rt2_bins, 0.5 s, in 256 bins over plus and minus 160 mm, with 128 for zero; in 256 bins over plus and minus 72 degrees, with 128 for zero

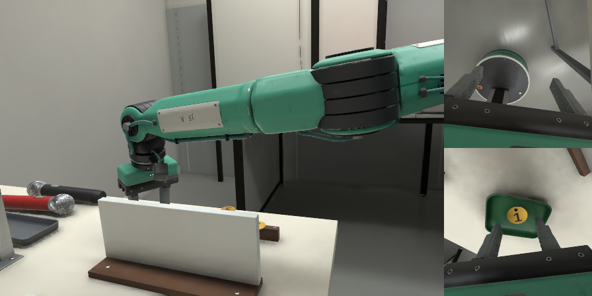R 598 -717 33, -1 -17 -99, 100 -3 0, 53. L 494 -83 195, 0 0 -100, 0 -100 0, 110. Base. Camera 861 -97 322, -58 -78 -23, -79 61 -6

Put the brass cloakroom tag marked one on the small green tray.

0 119 123 187 128 128 128 1 128 128 128 128 128 128 0 128 128 128
